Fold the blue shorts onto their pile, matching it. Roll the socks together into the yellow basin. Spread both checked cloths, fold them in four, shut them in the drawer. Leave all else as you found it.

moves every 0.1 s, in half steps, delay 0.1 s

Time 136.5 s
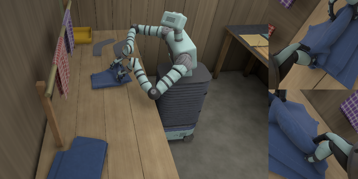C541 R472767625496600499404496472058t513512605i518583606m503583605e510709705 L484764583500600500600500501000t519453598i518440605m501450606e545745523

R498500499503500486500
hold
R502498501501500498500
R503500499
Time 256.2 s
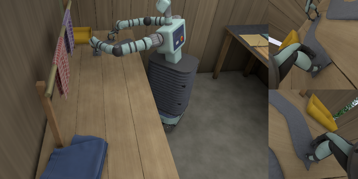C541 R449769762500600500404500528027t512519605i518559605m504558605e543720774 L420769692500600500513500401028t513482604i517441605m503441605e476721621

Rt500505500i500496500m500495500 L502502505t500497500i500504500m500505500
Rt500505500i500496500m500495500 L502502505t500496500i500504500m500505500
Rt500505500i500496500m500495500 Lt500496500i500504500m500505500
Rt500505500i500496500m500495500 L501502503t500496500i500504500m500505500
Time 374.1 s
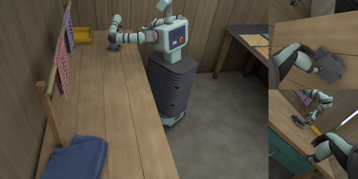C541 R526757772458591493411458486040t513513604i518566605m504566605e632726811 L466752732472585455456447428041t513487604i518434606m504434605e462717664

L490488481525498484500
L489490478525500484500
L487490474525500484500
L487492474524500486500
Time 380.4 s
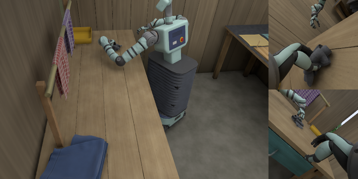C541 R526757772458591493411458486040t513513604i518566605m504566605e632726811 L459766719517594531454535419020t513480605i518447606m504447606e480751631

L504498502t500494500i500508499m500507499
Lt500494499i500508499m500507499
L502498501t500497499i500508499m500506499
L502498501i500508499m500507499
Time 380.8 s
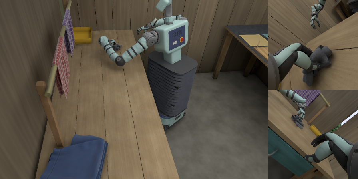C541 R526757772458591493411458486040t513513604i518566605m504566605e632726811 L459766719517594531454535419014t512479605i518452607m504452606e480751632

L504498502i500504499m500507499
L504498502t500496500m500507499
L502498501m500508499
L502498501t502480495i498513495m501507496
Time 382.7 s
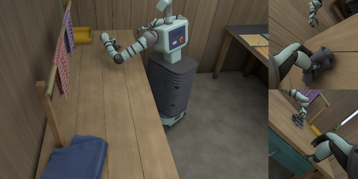C541 R526757772458591493411458486040t513513604i518566605m504566605e632726811 L460762720511598518451521415008t512479605i518459605m503458607e475744633

L506480506472500517500
L507482508473502515500
L507484508473502515500e476462530
L509486509472500517500
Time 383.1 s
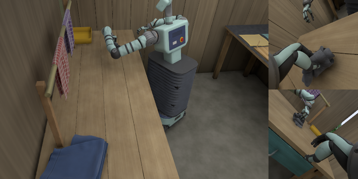C541 R526757772458591493411458486040t513513604i518566605m504566605e632726811 L461759722498600497450497414008t512480605i518460605m504458606e469734638

L509488512472500517500t506456478
L510488515473502515500
L512490516473502515500
L514492517473502515500
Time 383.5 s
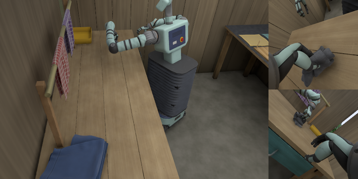C541 R526757772458591493411458486040t513513604i518566605m504566605e632726811 L462756724486596477451473417008t512480605i518460605m504459606e465726647

L514492519473502515500
L514494519472502517500
L514498519472502517500
L514502519475502516500
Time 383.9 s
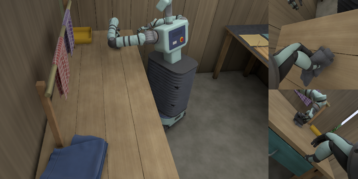C541 R526757772458591493411458486040t513513604i518566605m504566605e632726811 L465755728475587458455451426008t512480605i518460605m504459606e463720659

L514506517475502516500
L514510517472502517500
L514512517472502517500i496525484
L514514519474502518500
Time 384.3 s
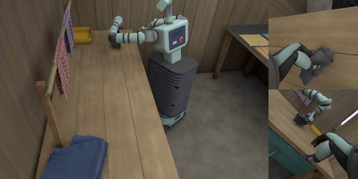C541 R526757772458591493411458486040t513513604i518566605m504566605e632726811 L467757731464573442461431438008t512480605i518460605m504459606e463716672

L514516519474502518500
L514518519475502516500
L516518520477502512500e518500558
L514514517483500511500e517502548
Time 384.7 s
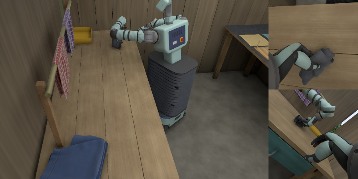C541 R526757772458591493411458486040t513513604i518566605m504566605e632726811 L469760735456556430470417453008t512480605i518461605m504459606e466714685

L509510512488500509500
L506504506
hold
hold
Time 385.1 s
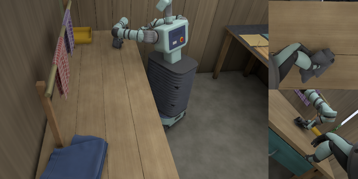C541 R526757772458591493411458486040t513513604i518566605m504566605e632726811 L471761737453550427473413458008t512480605i518461605m504459606e468713690

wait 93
L502500501
L504506505
L507510508
L506508506
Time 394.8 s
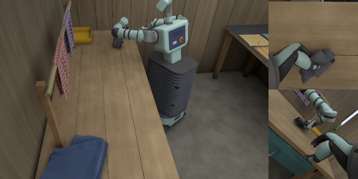C541 R526757772458591493411458486040t513513604i518566605m504566605e632726811 L471762738454550427473414458008t512481605i518461604m504459606e469714691

hold
hold
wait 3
L503498499t506459481i497520487m501512493
L502494501t503476492i499502498m500497498
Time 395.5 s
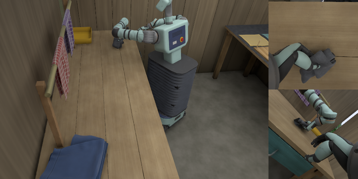C541 R526757772458591493411458486040t513513604i518566605m504566605e632726811 L472763739454550427473414458008t512481605i518461604m504459606e469715691

L502494501t501498499i500480502m500484500
L503494499t501507499i500476501m500481500
L503494499t501511500i500478499m500483499
L502494501t500510500i500486498m500486499
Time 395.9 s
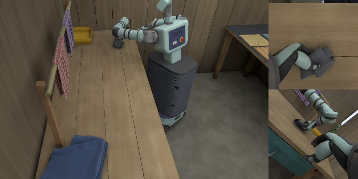C541 R526757772458591493411458486040t513513604i518566605m504566605e632726811 L472762739453550427473414458028t513482604i518441606m503442606e469713692

L502494501t500504500i500496499m500493500
L503494499t500501500i500501500m500498500
L503494499t500499500
L502494501m500501500
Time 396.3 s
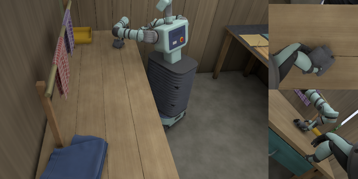C541 R526757772458591493411458486040t513513604i518566605m504566605e632726811 L472760739453550427473413458042t513488604i518433605m503433605e469712692

hold
hold
hold
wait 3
L508498507t500506500i500494500m500494500
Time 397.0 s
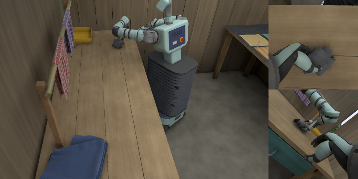C541 R526757772458591493411458486040t513513604i518566605m504566605e632726811 L472760740453550427473413458041t513487604i518434605m503434605e469712692

L512496516t500512500i500489500m500489500
L514494519504500497500t500514500i500487500m500487500
L513490518507500495500i500491500
L509484512516500491500
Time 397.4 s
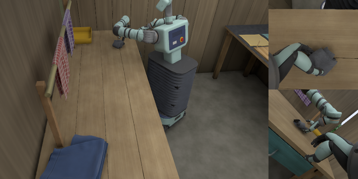C541 R526757772458591493411458486040t513513604i518566605m504566605e632726811 L475759744454553428471415456067t513500605i518421605m503421605e471712695

L506478506524500486500
L503474499525500484500e486516467
L501474498525500484500
L499478497525500484500
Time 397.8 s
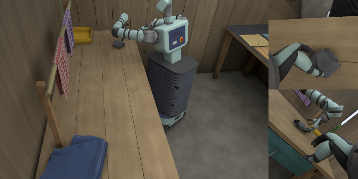C541 R526757772458591493411458486040t513513604i518566605m504566605e632726811 L476754745461570440462428441070t513502604i518420605m503420605e468714689

L498482495525500484500
L496484491525500484500
L495486488525500484500
L493486484525500484500
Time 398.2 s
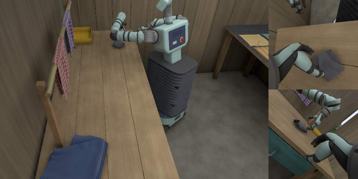C541 R526757772458591493411458486040t513513604i518566605m504566605e632726811 L475751744471584455454446429070t513502604i518420605m503420605e465718679

L491488484526498482500
L490488481526498482500
L489490478525500484500
L487492474527500485500
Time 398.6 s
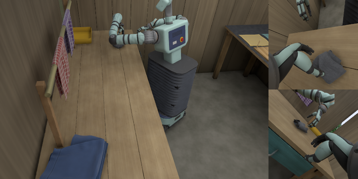C541 R526757772458591493411458486040t513513604i518566605m504566605e632726811 L473749741483595472449467420070t513502604i518420605m503420605e464723668

L485494473525500484500
L488494477518500487500
L491496484514500492500e506522473
hold
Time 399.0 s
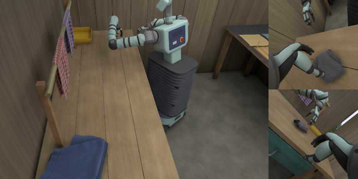C541 R526757772458591493411458486040t513513604i518566605m504566605e632726811 L470747737492599488447485417070t513502604i518420605m503420605e465729658

hold
L501500498500500500500
hold
hold
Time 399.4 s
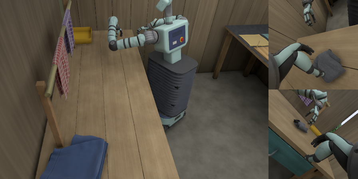C541 R526757772458591493411458486040t513513604i518566605m504566605e632726811 L470748737492599488447486417070t513502604i518420605m503420605e465729657

L498504492504500497500t500502500i500497500m500497500
L494508483509500496500t500504500i500496500m500496500
L488514475514502492500
L486520472517504489500m500498500
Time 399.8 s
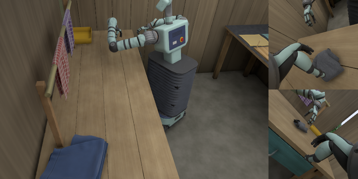C541 R526757772458591493411458486040t513513604i518566605m504566605e632726811 L469749734496600495446493416077t513506604i518416605m503416605e466733652

L487524474518502487500
L490526481518502487500
L493528487517502489500
L498528492515502490500
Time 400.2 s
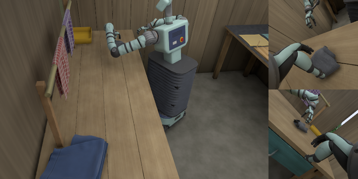C541 R526757772458591493411458486040t513513604i518566605m504566605e632726811 L467755730506599509444510418078t513506604i518416605m503416605e471741645

L500530496512502491500
L501532498511500492500
L501528498510500494500
L503518499506500497500
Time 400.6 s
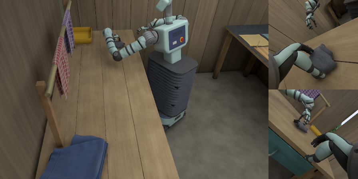C541 R526757772458591493411458486040t513513604i518566605m504566605e632726811 L466762730512598517445521419078t513506604i518416605m503416605e475748643

L503510499
hold
L501500498500500500500
hold
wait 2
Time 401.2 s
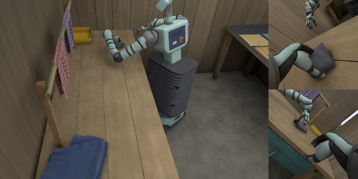C541 R526757772458591493411458486040t513513604i518566605m504566605e632726811 L467763730513597518445522420078t513506604i518416605m503416605e476749643

L502498501e493484492
Le482460479
Le478446474
Le479448477
